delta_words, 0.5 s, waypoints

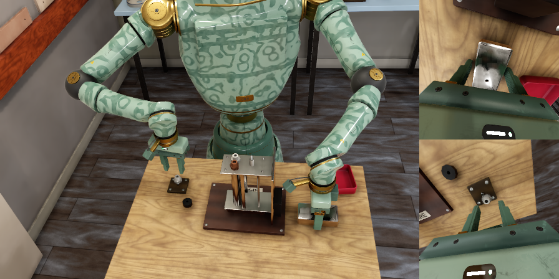R -196 893 867, 1 100 0, -95 1 32, 41. L 213 938 695, 0 100 0, 16 0 99, 72. Camera 955, -6 67 74, 100 10 0

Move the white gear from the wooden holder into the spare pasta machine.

R near 1 L left 14 up 194 away 5 ccw 28
